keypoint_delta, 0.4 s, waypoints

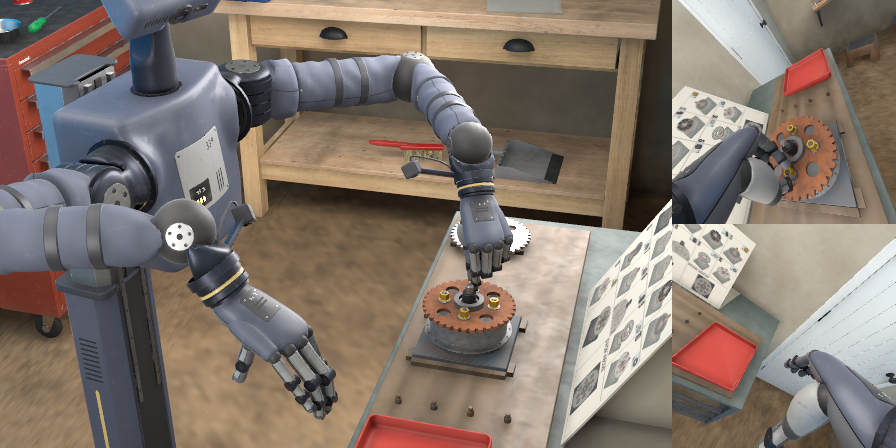R -89 721 933, 0 100 0, 91 0 -42, 96, tips 15 -12 123, 21 106 124, 4 106 125, -13 107 122, -28 104 102. L 194 857 1371, 0 100 0, -14 0 99, 1, tips 14 -35 124, 17 -57 125, 7 -44 68, -10 -40 60, -21 -40 54. Base. Camera 1826, -2 48 88, 100 4 0

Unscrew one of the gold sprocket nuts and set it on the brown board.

R501500501 L500500500491500491509500510t503487496i502515494m500500497r500499497l500499498 B500500500
